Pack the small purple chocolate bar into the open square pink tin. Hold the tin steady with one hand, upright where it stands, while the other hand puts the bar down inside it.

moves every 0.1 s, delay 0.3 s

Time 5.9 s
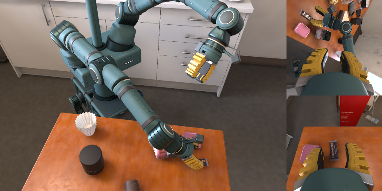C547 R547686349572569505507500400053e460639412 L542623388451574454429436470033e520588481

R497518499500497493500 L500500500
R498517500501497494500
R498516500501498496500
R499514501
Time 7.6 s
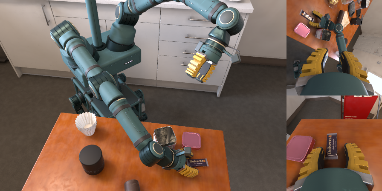C547 R545702349581558511513500401050e456656411 L542623388451574454429436470033e520588481

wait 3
R500501500500500500468
R500502500
hold
hold
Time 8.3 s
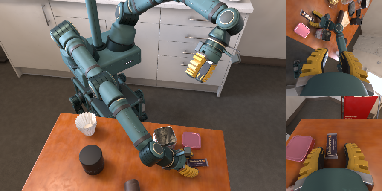C547 R545702349581558511513500401050e456656411 L542623388451574454429436470033e520588481

hold
hold
hold
R500493500
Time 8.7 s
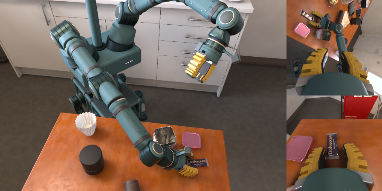C547 R545702349581558511513500401028e456657411 L542623388451574454429436470033e520588481

R500484499500500500492
R500475498500500499504
R498472498500499499500
R495466497501498497500
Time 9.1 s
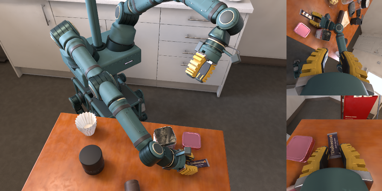C547 R545702349581558511513500401027e456655410 L542623388451574454429436470033e520588481

R491462497501497494500
R488458497502496491500
R486455498502496489500
R482457502502495488500
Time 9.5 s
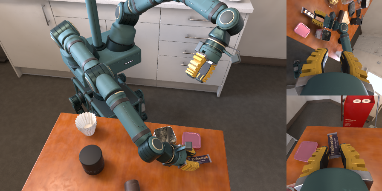C547 R544690348582556512514500401027e455643408 L542623388451574454429436470033e520588481

R478463508503494487500
R475472515503494486500
R472477520503494485500
R470482525503493484500
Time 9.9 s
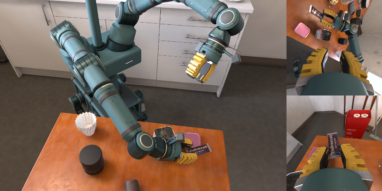C547 R538672348588543518520500402027e447629405 L542623388451574454429436470033e520588481

R469485527503492484500 L499501500
R469487527503492484500e469487496 L495507498498500501500
R470488526503493484500e472490497 L489514497497499503500
R474490523503494486500 L484520496495499505500
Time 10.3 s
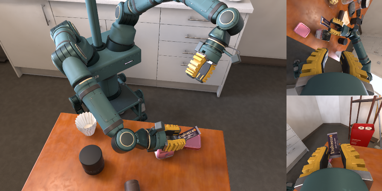C547 R525661357594520528529499404027e428614401 L542623388451574454429436470033e520588481

R478491519503495488500 L480524495494499505500
R483494515502495491500 L481525495494499505500
R487496511501496493500 L483522495495499505500
R493498505501498496500 L487517496496499504500
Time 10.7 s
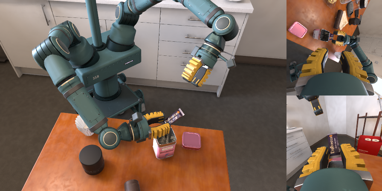C547 R514656366593501536536496407027e420611401 L538628387449570451432432473033e519586483

L489513497497499503500
L495507499
L499502500499500501500
hold
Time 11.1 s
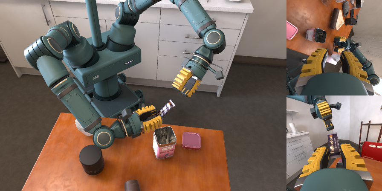C547 R509654371591491540540494408027e415610400 L531637385445563445437425477033e520586484

hold
L496504496500499499500
L492509493499499499500
L489511490499499500500
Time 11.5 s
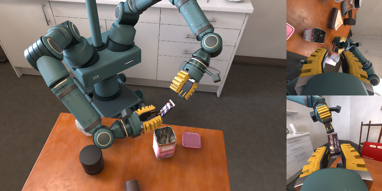C547 R509654371591491540540494408027e415610400 L530639385444561444439424478033e520586485

R500500500 L489511490499498500500
L490510491
L491508494499499500500
L495505496
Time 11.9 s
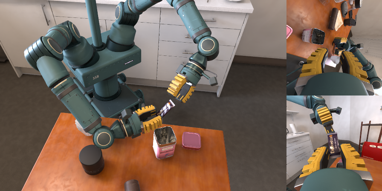C547 R509654371591491540540494408027e415610400 L526642381445561442439424478033e519587483

hold
hold
hold
L501500500500500499467
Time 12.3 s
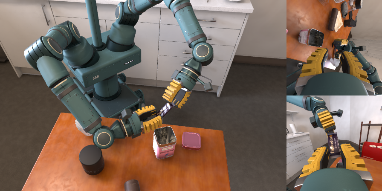C547 R509654371591491540540494408027e415610400 L523645379446560441439424478033e518588481

hold
L500500500500500500500
hold
hold
hold
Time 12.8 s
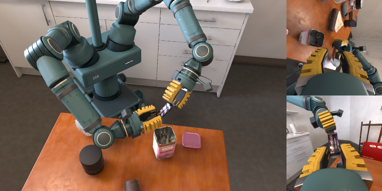C547 R509654371591491540540494408027e415610400 L524645379447560441438424478033e518588481

hold
hold
hold
hold
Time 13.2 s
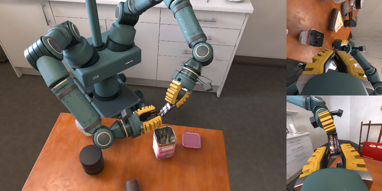C547 R509654371591491540540494408027e415610400 L524645379446560441439424478000e518588481

R500500501500500500540
R500500501500500500540
R500500500500500500540
R500500500500500500540
R500500500500500500531
hold
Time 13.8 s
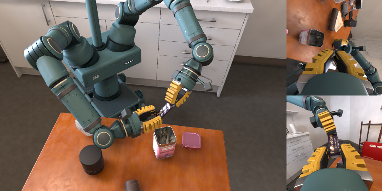C547 R509654371591491540540494408034e415610400 L524645379446560441439424478000e518588481

hold
hold
R497501498 L503496502501500498500
R490503496499500502500 L509488505502500496500
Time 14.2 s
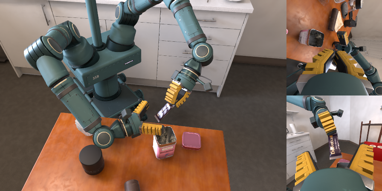C547 R509654371591491540540494408087e415610400 L524645379446560441439424478000e518588481

R484506493499501504500 L510486504504501492500
R481508491499502506500 L506492499506502488500
R483515490498502509500 L498500492507502485500
R489521490497502511500 L494506489508502484500
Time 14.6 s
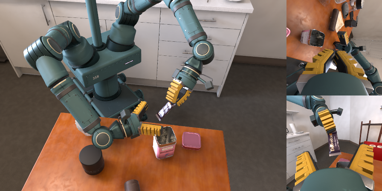C547 R507655370591492540540494408087e414610400 L525643380448562442437426477000e518586482

R495525492497503513500 L492507488508502483500
R497528492497503514500 L492508487508502482500
R497529492496503514500 L492508486508502482500
R498528492496503513500 L492508487508502483500
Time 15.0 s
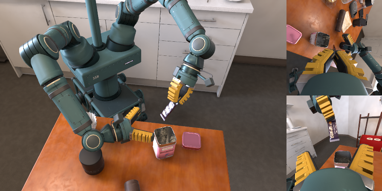C547 R501660366593504538538496407087e412608400 L526642378460577450423442473000e511586478

R499526493497503513500 L492508488508502483500
R498525493497503512500 L493508487508502483500e468519477
R498521494497503510500 L493507488507501484500e466521477
R498518495498502509500 L493506489506501486500e470523480
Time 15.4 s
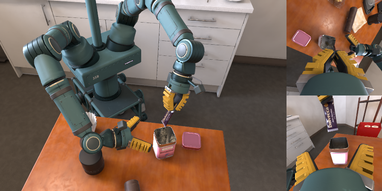C547 R500674362591526532534498406087e416609400 L522646372482591462410470470000e498592467

R498515496498502508500 L495505492505501489500e479522485
R499511497499502506500 L496504494504501492500e486518489
R500507498499501504500 L497502496503501495500e491512493
R500503499 Le496505497
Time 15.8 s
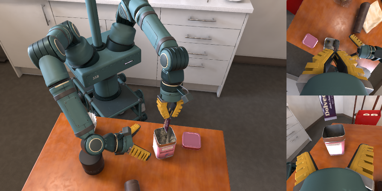C547 R499681360588538529531500405087e418610401 L520648368500596471405491469000e488599460

L500500500
hold
hold
R506504502 L500502500
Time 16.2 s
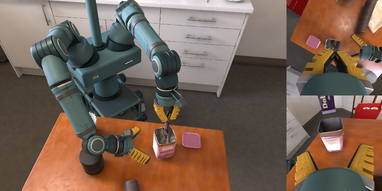C547 R498685359586544526529500404087e420610401 L518649366507597475404500471000e484604457

R513509505500501500500 L500505501
R520512508 L500507501500501500500
R522511508500501500500 L500506500
R524509508500501500500 L500505500
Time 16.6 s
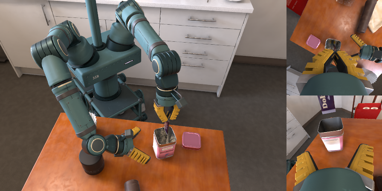C547 R499685360586544526529500404087e420610401 L518649366507597475404500471000e484604457

R523507507 L500505501
R520505506 L499504501
R515502504 L499503500500501500500
R508501502
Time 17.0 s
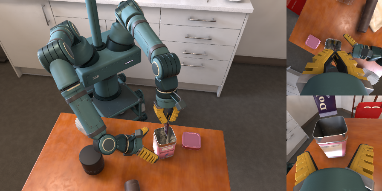C547 R509690363586544525528500404087e426615401 L519653366507597475404500471000e483604457

hold
hold
hold
R500500500500500500471
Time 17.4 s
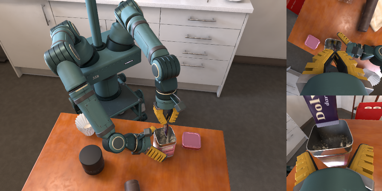C547 R515691365586544525528500404087e429616401 L518654366507597475404499472000e483604457

hold
hold
hold
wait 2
R500500500
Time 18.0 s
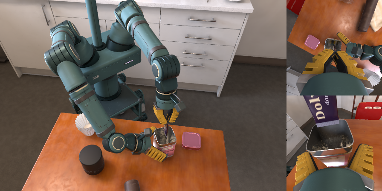C547 R515691365586544525528500404081e429616401 L518654366507597475404499472000e483604457

hold
hold
L501511500
L501523500
L501535500
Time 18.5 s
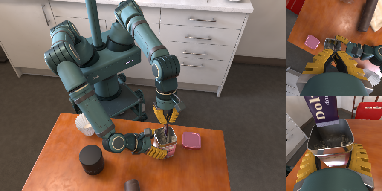C547 R514691365586544525528500404066e429616401 L518654366507597475404499472000e483604457

L500537500
L500536500
L500530500
L501523500
